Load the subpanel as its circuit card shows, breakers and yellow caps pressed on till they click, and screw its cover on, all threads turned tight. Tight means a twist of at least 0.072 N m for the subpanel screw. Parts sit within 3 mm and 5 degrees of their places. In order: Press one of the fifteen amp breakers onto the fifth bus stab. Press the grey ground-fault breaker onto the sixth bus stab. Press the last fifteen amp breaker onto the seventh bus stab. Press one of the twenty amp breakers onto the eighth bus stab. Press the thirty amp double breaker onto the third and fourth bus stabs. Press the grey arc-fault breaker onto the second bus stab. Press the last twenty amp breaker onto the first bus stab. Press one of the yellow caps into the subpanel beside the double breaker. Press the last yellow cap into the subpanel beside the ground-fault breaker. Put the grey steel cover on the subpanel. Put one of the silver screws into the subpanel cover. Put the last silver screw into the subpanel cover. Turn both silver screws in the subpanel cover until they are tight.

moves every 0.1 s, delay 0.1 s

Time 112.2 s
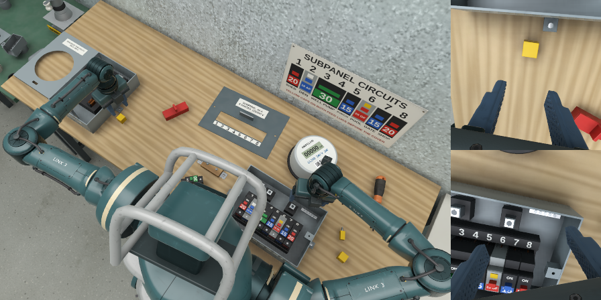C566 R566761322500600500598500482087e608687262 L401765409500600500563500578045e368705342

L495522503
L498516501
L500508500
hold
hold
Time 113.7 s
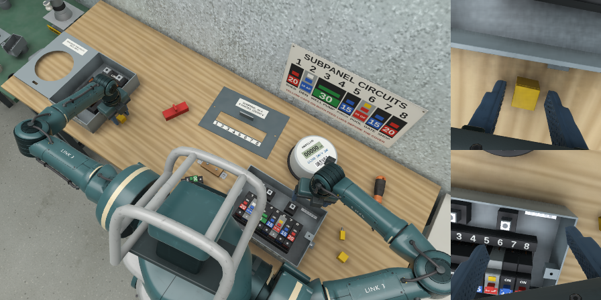C566 R566761322500600500598500481087e608687262 L399789413499600501559500580045e372706349

L500502500
L500500500
L500500500500500500460
L500500500500500500460
L500500500500500500460
L500500500500500500467
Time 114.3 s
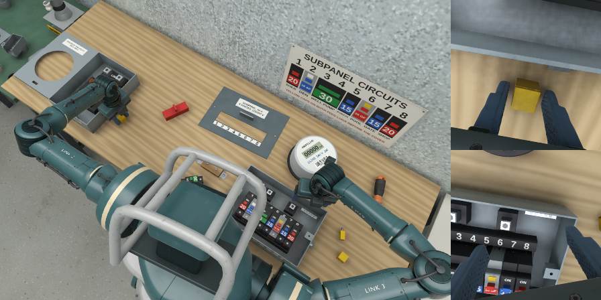C566 R566761322500600500598500481087e608687262 L399790413499600501559500580029e372706349

hold
hold
hold
hold
L500492500
L500481500
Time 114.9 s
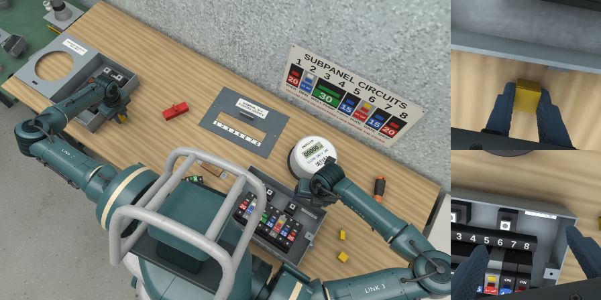C566 R566761322500600500598500481087e608687262 L399789413499600501559500580024e372706348

L500466500
L501455500
L505448498500502500500
L512450495500504500500
L525462490500507500500
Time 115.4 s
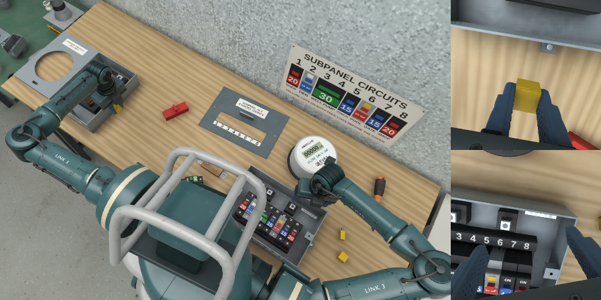C566 R566761322500600500598500481087e608687262 L401766412500600502562499579024e369705344

L537477485499511500500
L549490479499515500500
L557497476499518500500
L559500475500518500500
L560501474499519500500
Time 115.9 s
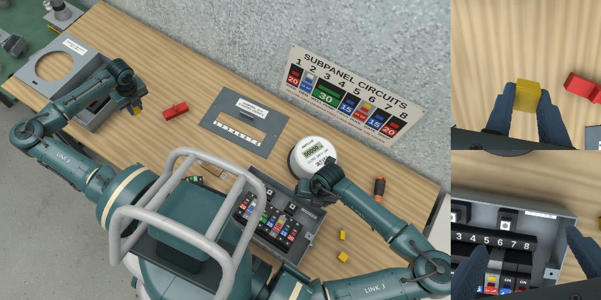C566 R566761322500600500598500481087e608687262 L427760401499600501581500559024e373705350

L559500474499518499500
L560500474499518499500e526502532
Re499498501 L560501475500519500500e532500534
L560501475500519500500
L560500475500519500500
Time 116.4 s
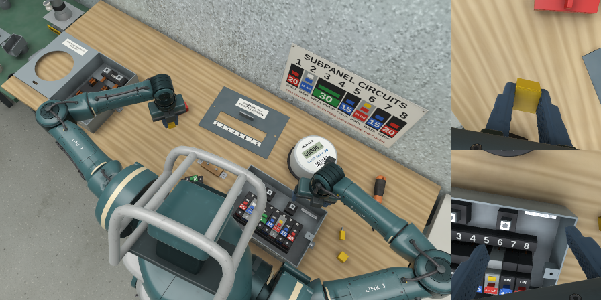C566 R566761322500600500598500481087e607687262 L459760388499600501596501529024e388706367

L560500474499518499500
L559500475499518499500
L559500475500518499500e558499526
L560500475500519500500e562497522
L560500475500519500500
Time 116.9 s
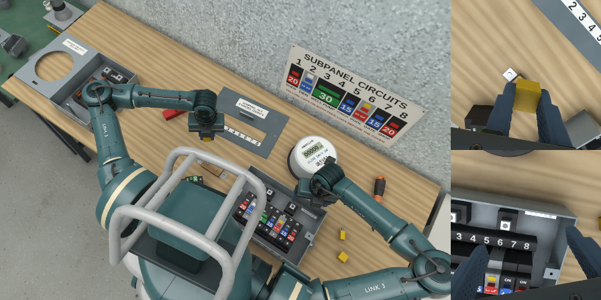C566 R566761322500600500598500481087e607686262 L491760375499600501600501495024e417706383

L556500476500517500500
L548500479500515499500
L535500485499511499500
L523500490499507499500
L510500495
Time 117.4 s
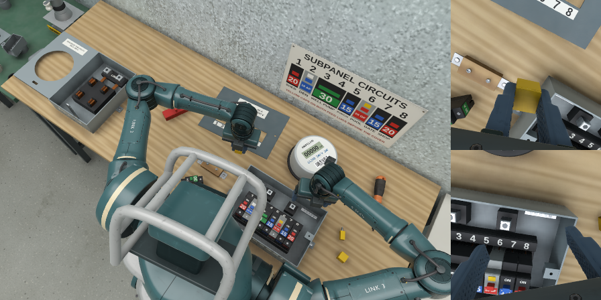C566 R567761322500600500598500481087e607686262 L514760366499600500596500471024e442707386

L503500499
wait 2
L500500500
hold
B498499495
B494496482
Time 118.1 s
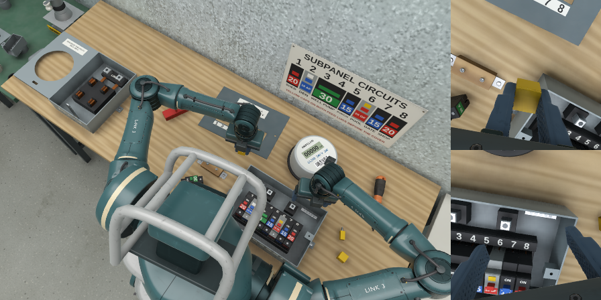C566 R566761322500600500598500481087e607686261 L515760365500600500596500471024e443707386

B488492464
B483488449
B479486439
B478485437
B480487441
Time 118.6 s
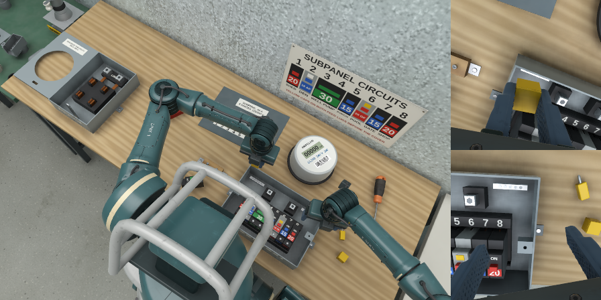C566 R574761297500600500594500466087e604687228 L530760349500600500590500456024e465707380

B484490453
B490494470
hold
hold
hold
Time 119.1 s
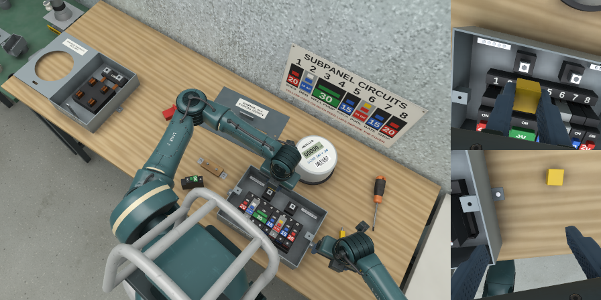C566 R577761278500600500589500455087e600687210 L539760335500600500584500445024e476707375

hold
hold
hold
hold
L500505500
L500511500
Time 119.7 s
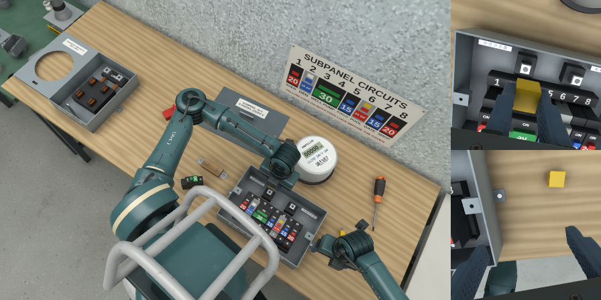C566 R577761279500600500589500455087e600686211 L539760336500600500584500446024e476708375

L499519500
L499523500499500499500
L499520500
L500514500
L500508500
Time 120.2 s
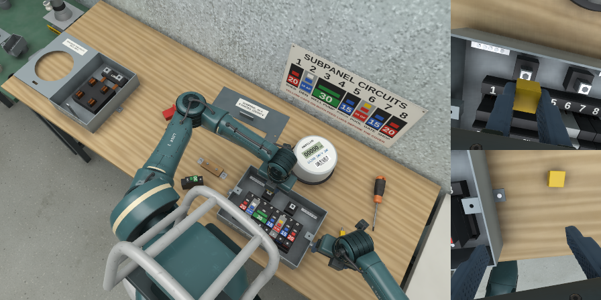C566 R577761279500600500589500455087e600686211 L539769336501600499584499446024e475713375

hold
hold
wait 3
L500499501
hold
hold
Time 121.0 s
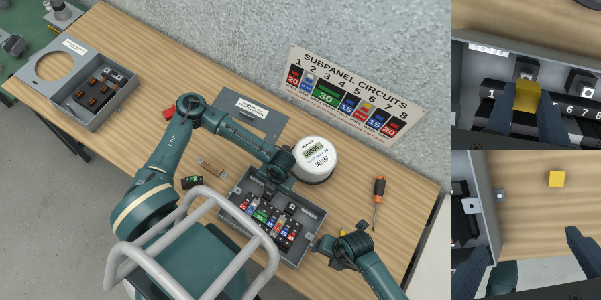C566 R577761279500600500589500455087e600686211 L539771336501600499584499446024e474713375

hold
L500502500
L500504500
L500510500
L500516499
L499520499
L500521500
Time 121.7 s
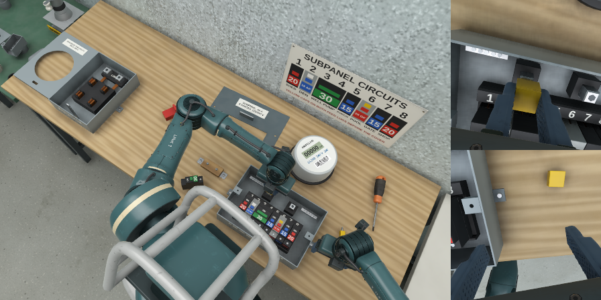C566 R577761279500600500589500455087e600686211 L539777336501600499584499446024e475716375

L500520500
L500519500
L500516500
L500514500e501503499
L500511500499500501500
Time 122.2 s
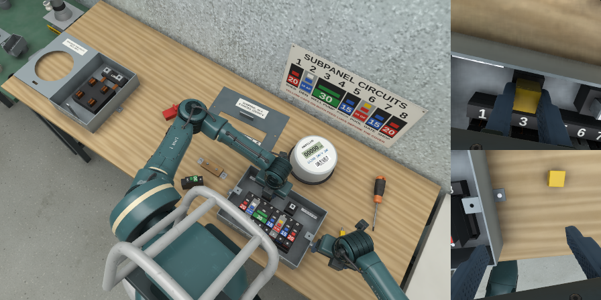C566 R576760279500600500589500455087e600686211 L539783336501600500584499446024e475719374

L500507500
L500502500
L500498500
L500497500
hold
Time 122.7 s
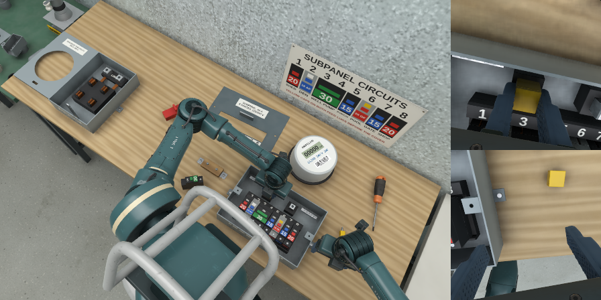C566 R577761279500600500589500455087e600687211 L539783336501600500584499446024e475719374

hold
L500497500499500501512
hold
hold
hold
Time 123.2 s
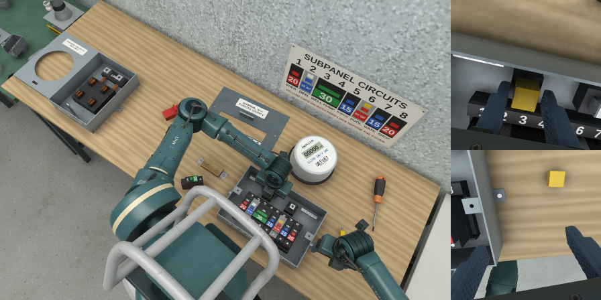C566 R577760279500600500589500455087e600686211 L539782336501600499584499446036e475718374

hold
hold
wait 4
R507500501500502500480 L500494500
R515501503500505500460 L500486500
R526502506500509500500 L500474501
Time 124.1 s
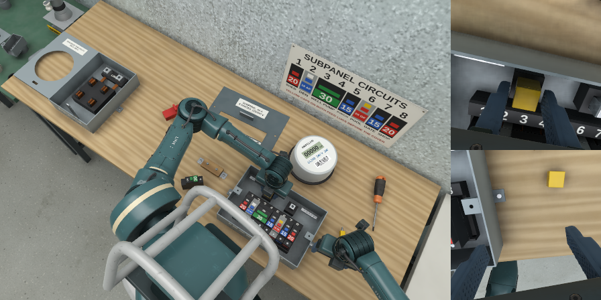C566 R579761280500600500588500453081e600687210 L539780336500600499584499446036e474717375

R535504508500513500468 L500464503500501500500
R538510508500513500500 L497462510500505500500
R535517507500512500500 L495466519500510500500
R523522506500508500500 L491478532500517500500
R512523504500505499500 L488488543500522500500
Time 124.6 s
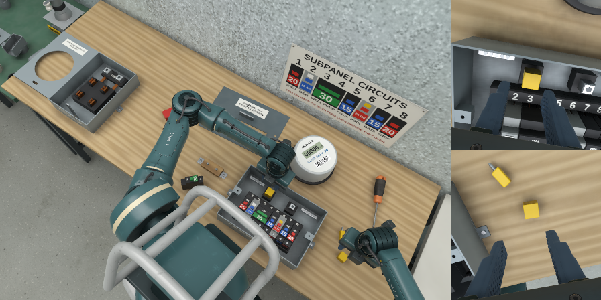C566 R596766283499600500576500436045e601691212 L537763342501600499578499437036e469709377

R505520501 L486494551500526501500e469494507
R501513501 L485498553500528501500e472493505
R500507500 L485499554500529500500
L485499553500529500500
L486499549501526500500
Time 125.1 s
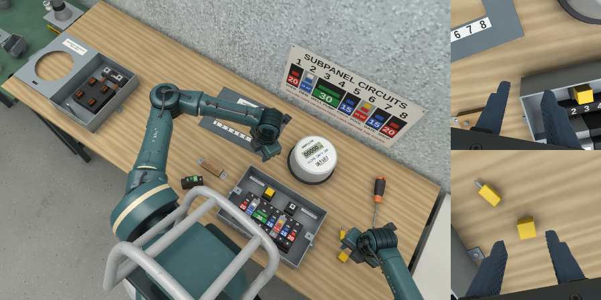C566 R598774284500600500575499433045e601694214 L529761369501600499539499408036e453707379

L489500542501523500500
L492500531500517500500
L495499520500511500500
L498499510501505500500
hold
